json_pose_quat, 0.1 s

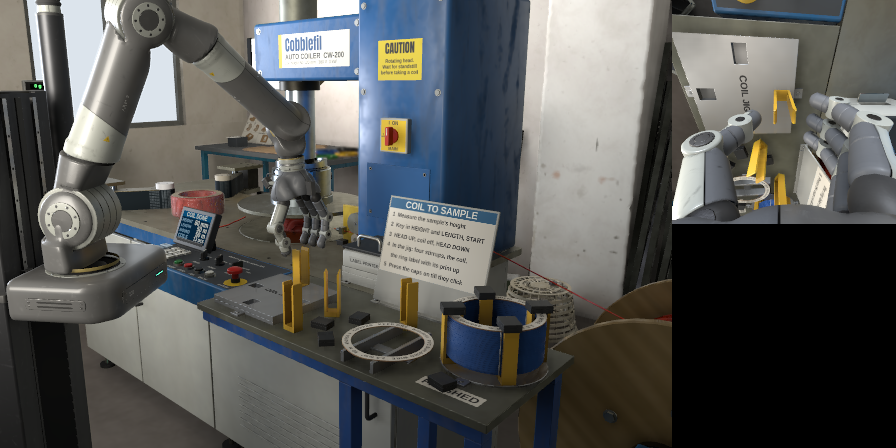R 427 299 127, 7 4 -100, 59 81 7, 62, tips 0 -43 176, 30 42 178, 0 42 179, -30 42 178. Base. Camera 712 -1057 496, -14 96 -23, 99 14 -1
{"arm": {"position": [0.427, 0.299, 0.127], "rotation": [0.024, 0.309, 0.950, 0.031], "gripper": 0.062, "thumb": [0.000, -0.043, 0.176], "index": [0.030, 0.042, 0.178], "middle": [0.000, 0.042, 0.179], "ring": [-0.030, 0.042, 0.178]}, "base": [0.000, 0.000, 0.000]}

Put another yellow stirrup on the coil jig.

{"arm": {"position": [0.431, 0.294, 0.148], "rotation": [0.025, 0.343, 0.938, 0.030], "thumb": [0.000, -0.044, 0.176]}}
